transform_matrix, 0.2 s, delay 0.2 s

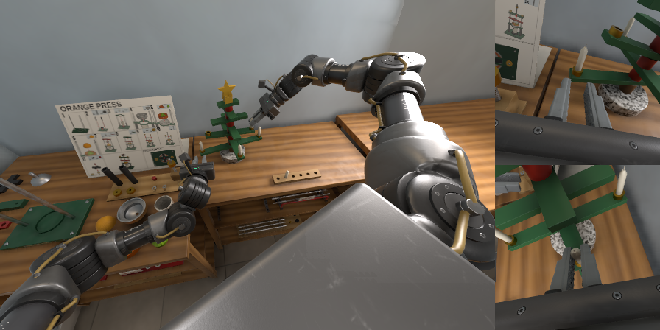R 614 -388 166, 28 65 -70, 92 -39 0, 11. L 585 -123 110, 88 -37 -31, -39 -92 0, 20. Camera 115 -42 592, 54 -35 -76, -54 -84 0
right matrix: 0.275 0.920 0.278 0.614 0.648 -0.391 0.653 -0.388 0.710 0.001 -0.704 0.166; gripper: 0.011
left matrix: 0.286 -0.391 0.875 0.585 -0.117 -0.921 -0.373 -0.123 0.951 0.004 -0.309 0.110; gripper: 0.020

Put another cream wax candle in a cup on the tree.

right matrix: 0.276 0.921 0.277 0.615 0.649 -0.391 0.653 -0.388 0.709 -0.001 -0.705 0.178; gripper: 0.021
left matrix: 0.286 -0.391 0.875 0.585 -0.118 -0.921 -0.373 -0.123 0.951 0.004 -0.309 0.110
